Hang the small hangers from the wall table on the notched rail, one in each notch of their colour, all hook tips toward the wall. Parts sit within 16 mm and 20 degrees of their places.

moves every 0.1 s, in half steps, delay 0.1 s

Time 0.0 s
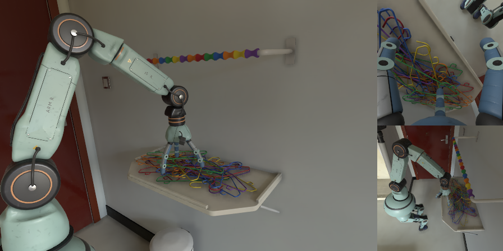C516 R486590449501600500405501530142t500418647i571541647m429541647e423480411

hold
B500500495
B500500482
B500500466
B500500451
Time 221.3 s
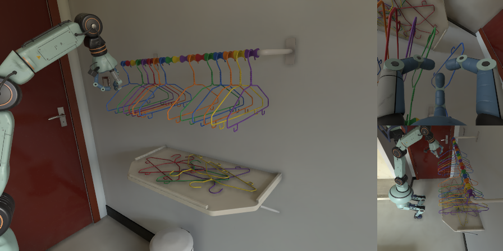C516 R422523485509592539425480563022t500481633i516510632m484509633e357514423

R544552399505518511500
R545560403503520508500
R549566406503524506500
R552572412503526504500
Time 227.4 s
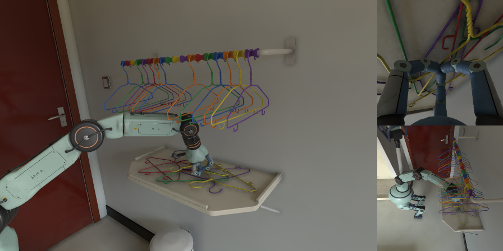C516 R506615480519592534549461578001t500492633i507506633m493506633e411553433

R487478518536508487500t500509494i490493491m510492491
R489476507540512487500
R491474491544518490500t500510493i489492489m511492489
R483462474543522498500i488491489m512491489
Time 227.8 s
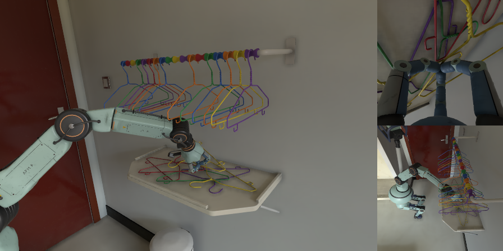C516 R504610484530578554549439562001t500492633i507506633m493506633e403542430

R471446462538524505500
R453438457529520512500t500511492i487491488m513490488
R435438455520516519500t500512492i486490487m514490487
R421448455508510527500
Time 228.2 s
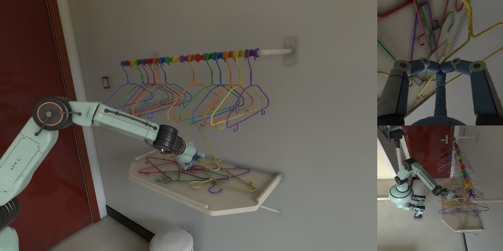C516 R498599477539562568559426534001t500492633i507506633m493506633e393530424

R413460454498506532500t500513490i485489485m515489485
R411470454487504535500
R409476458481502536500t500514490i484489484m516489484
R410478464479504536500t500514489i483488483m517488483
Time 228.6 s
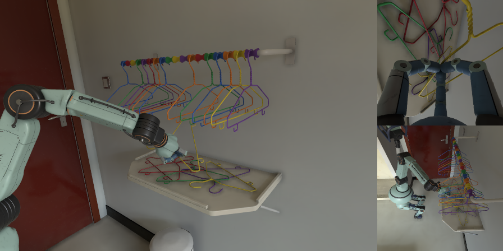C516 R479590466530569566575441529001t500492633i507506633m493506633e378521421

R411478470475504537500
R414474476473506537500t500515488i482488481m518487481
R418472479471510534500
R426470482470512530500t500516487i481487480m519487480
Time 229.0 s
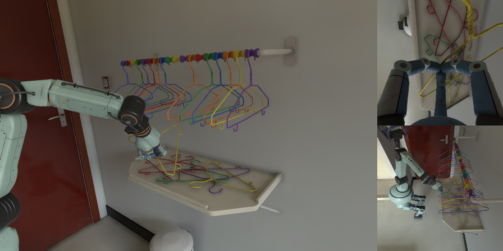C516 R459585459512584552589467533001t500492633i507506633m493506633e367516420

R437472488473512525500
R452480494477510519500i480486479m520486479
R470486496484508512500t500517486i481486478m520486478
R484492498491504507500
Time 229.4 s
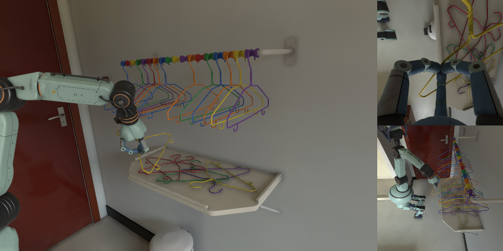C516 R445580456500594535595489529000t500492633i506506633m494506633e360514420

hold
hold
hold
R494498501494502501500t500515487i482486480m518486480
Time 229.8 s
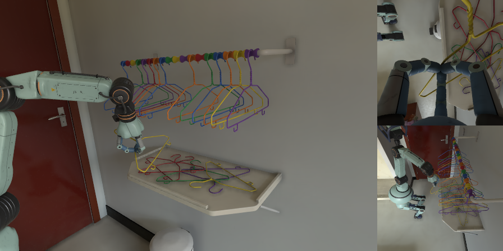C516 R443579456498595532596493527000t500493632i506507633m494506633e359514420

R484494502488506502500t500512491i487489486m514489486
R473490503481510506500t500509494i490491490m511491490
R463486505477514507500t500508495i492492492m509492492
R448476513475520509500t500506496i494493493m507493493
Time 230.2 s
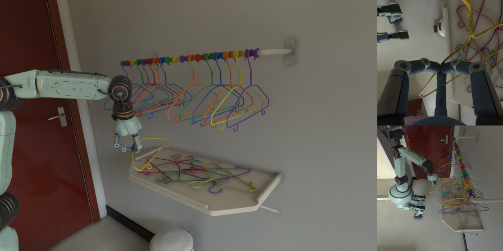C516 R439578456497597523597498523000t500492633i506507633m494506633e357514421

R435468522474526511500i495494494m506494494
R426466528471530506500t500505497i496495495m505494495
R425468532469530502500t500504498i497495496m504495496
R419474536471530492500
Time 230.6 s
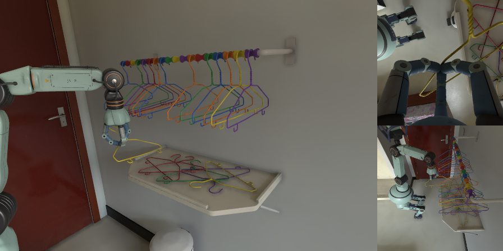C516 R425572460494600504600506504001t500492633i506507633m494506633e352512419

R415480531476528483500i497495497m503495496
R411480516489530476500
R415478499501534474500t500503498i498496497
R432478483509538477500m503495497
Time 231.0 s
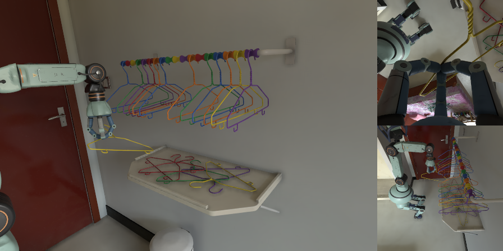C516 R407567465504599488598494482001t500492633i506507633m494506633e344511412

R449478475511540481500
R465480475512536487500
R475480478512532489500
R482482483509528491500m503496497
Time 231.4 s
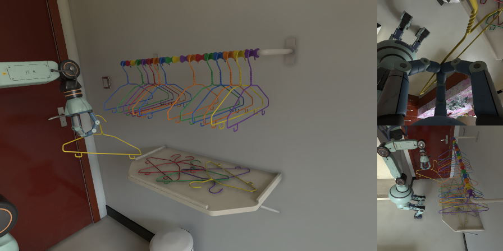C516 R396562461517598492587482455001t500492633i507506633m494506634e335510396

R486484486507522493500
R489486488507516495500
R491490491504512497500
hold
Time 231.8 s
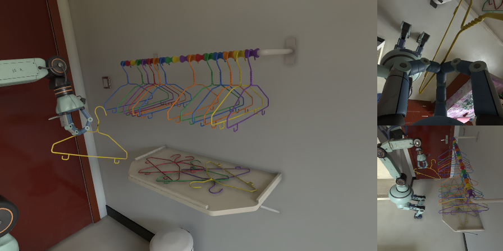C516 R392559458521598495577480439001t500492633i507506633m494506634e332511389

R500500500500502500500
hold
hold
R502498502506500499500t500505497i496495495m505495495
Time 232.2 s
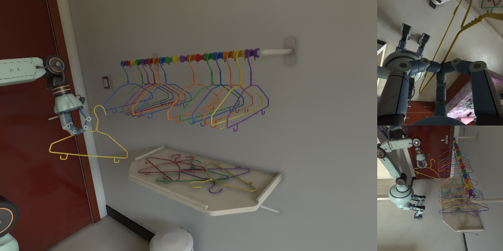C516 R392558457522597495575480436001t500492633i507506633m494506633e331511388

R505496507510498497500t500510493i489491490m511491489
R507494509517498496500t500515488i482487482m518487481
R510492513521498497500t500517486i480486478m520486477
R512490518527496496500t500517486
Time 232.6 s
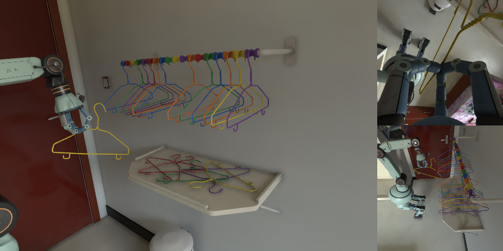C516 R393558459524597503575484436001t500492632i506506633m494506633e329512387

R517488524531496494500
R524482531533496494500
R533478543531496494500
R545470556523498495500
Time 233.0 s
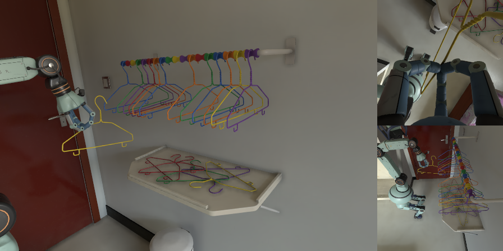C516 R397555465526593524576495436000t500492632i506506633m495506633e321513388

R554462566510498497500
R554450568
R548440561
R540428548
